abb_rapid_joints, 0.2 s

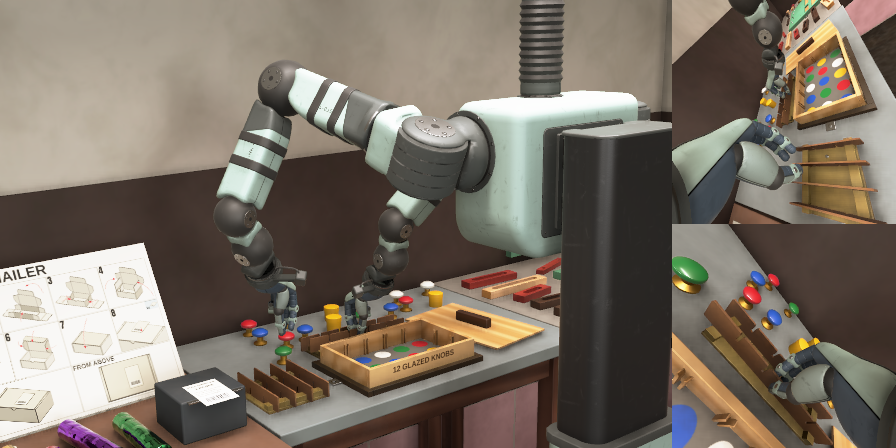R joints 90 -11 34 73 35 23 1, 544 2 814, 0 0 -100, 100 1 0, 0, tips 12 35 105, 20 47 105, 6 46 106, -8 34 53. L joints 113 9 -32 112 -62 8 -74, 419 257 915, -1 -1 -100, -62 79 0, 13, tips 13 -26 104, 20 -52 105, 5 -52 105, -8 -34 55. Torso joints 825. Base. Camera -892 1041 1451, 80 -55 -22, -57 -82 -3
T_ROB_R: MoveAbsJ [89.7,-11.1,33.6,72.6,35.4,22.9,0.7], vmax, fine, tool0;
T_ROB_R: g_MoveTo 0.0;
T_ROB_R: Set_thumb [12.4,34.9,104.7];
T_ROB_R: Set_index [20.1,46.8,105.2];
T_ROB_R: Set_middle [5.7,46.4,105.7];
T_ROB_R: Set_ring [-8.3,33.7,53.4];
T_ROB_L: MoveAbsJ [113.3,9.2,-32.2,112.4,-61.5,8.0,-73.7], vmax, fine, tool0;
T_ROB_L: g_MoveTo 13.2;
T_ROB_L: Set_thumb [12.8,-26.4,104.4];
T_ROB_L: Set_index [19.8,-52.3,105.2];
T_ROB_L: Set_middle [5.2,-52.2,105.3];
T_ROB_L: Set_ring [-8.2,-33.9,55.5];
Set_torso [824.8];
Set_base [0.0,0.0,0.0];

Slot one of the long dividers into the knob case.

T_ROB_R: MoveAbsJ [93.8,-10.1,35.2,77.2,37.2,22.8,2.3], vmax, fine, tool0;
T_ROB_R: Set_thumb [13.4,42.8,101.9];
T_ROB_R: Set_index [19.1,42.8,104.2];
T_ROB_R: Set_middle [5.3,42.8,103.2];
T_ROB_R: Set_ring [-8.3,33.7,52.1];
T_ROB_L: MoveAbsJ [113.3,9.2,-32.2,112.5,-61.6,8.0,-73.7], vmax, fine, tool0;
T_ROB_L: g_MoveTo 12.9;
T_ROB_L: Set_thumb [12.6,-26.3,104.7];
T_ROB_L: Set_index [19.8,-52.3,105.6];
T_ROB_L: Set_middle [5.2,-52.6,105.5];
T_ROB_L: Set_ring [-8.3,-33.8,55.6];
Set_base [-0.1,-0.1,0.0];
